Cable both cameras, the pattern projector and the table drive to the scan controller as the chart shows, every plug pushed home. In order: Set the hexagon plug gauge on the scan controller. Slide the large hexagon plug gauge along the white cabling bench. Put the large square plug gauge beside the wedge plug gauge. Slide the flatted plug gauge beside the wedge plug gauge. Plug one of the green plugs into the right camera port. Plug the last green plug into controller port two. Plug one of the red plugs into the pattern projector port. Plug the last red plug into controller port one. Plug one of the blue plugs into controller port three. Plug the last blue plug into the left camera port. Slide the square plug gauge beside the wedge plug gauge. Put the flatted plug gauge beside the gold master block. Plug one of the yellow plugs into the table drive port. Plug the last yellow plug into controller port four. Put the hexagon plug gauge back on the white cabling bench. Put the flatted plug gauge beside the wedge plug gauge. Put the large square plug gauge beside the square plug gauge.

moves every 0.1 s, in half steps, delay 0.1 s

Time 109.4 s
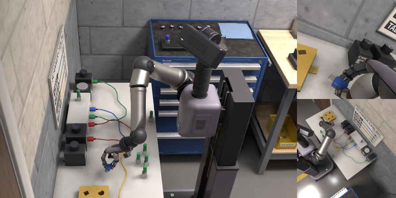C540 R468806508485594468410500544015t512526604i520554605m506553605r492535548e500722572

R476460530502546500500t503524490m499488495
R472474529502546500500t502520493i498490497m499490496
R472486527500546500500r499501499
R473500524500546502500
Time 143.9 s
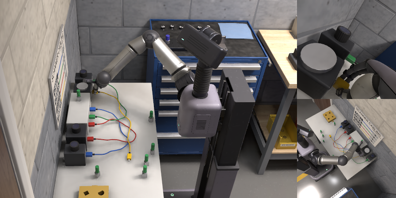C540 R439811637471596501503500600014t510527603i519554605m505554604r491536546e508728637

R476500492500502502500
R477500494
R483500497500498502500
R492498499500490502500
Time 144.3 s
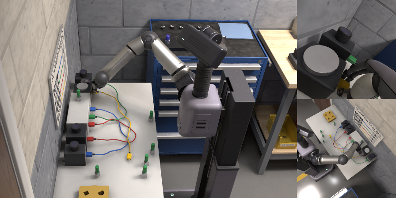C540 R437811637471596502506500600014t509528603i519554605m505556605r491536546e507729635

R498498502500484502500t510526488i499486495m500483492
R498498500500486500500
hold
R494498499
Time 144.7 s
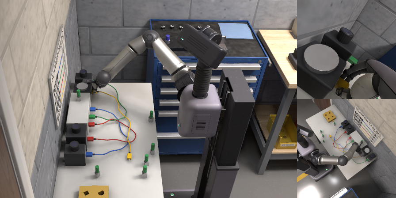C540 R438811638471596500499500600014t512528603i520554605m506554604r491536546e509728637

R493498497500498502500
hold
hold
R496498499t505521491i498489496m498488495
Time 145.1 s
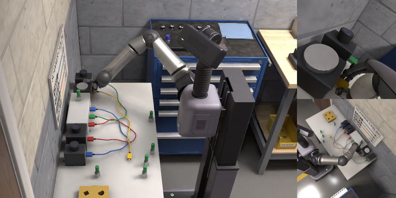C540 R438811638471596499498500600014t512528603i520554605m507554604r491536546e509728638

R498498498t502508498i499496499m499496499
R498496498t500499500i500501500m500501500
R498494498t500498500i500502500m501502500
R500480498t500497500i500503500m501503500
R500462498t501497500i500504500m501504500
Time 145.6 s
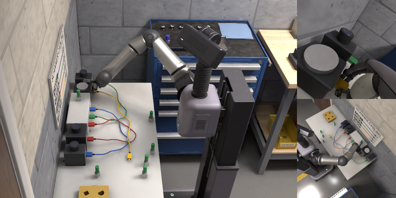C540 R438811638471596499498500600018t511525604i520556605m506556605r491536546e509728638

R504442499t501491500i500507500m500507500r500499504
R508428499i500505500m499505500r501497505
R514426498r500498506
R518434499r500499505
